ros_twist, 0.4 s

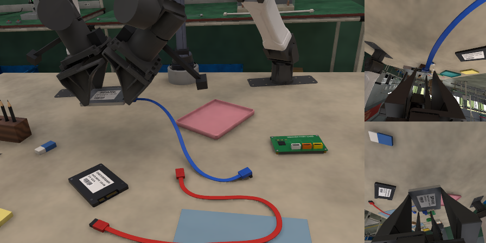R 355 -190 110, -2 36 -93, -99 15 8, 69. L 392 -91 115, -19 -67 -71, 98 -18 -9, 38. Camera 1007 39 362, -89 -5 -45, -2 100 -7

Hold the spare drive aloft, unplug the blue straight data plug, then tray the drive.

right_twist: {linear: {x: 0.000, y: 0.000, z: 0.000}, angular: {x: 0.00, y: 0.00, z: 0.00}}
right_gripper: {position: 0.059}
left_twist: {linear: {x: 0.000, y: 0.000, z: -0.015}, angular: {x: 0.02, y: 0.02, z: 0.00}}
left_gripper: {position: 0.038}
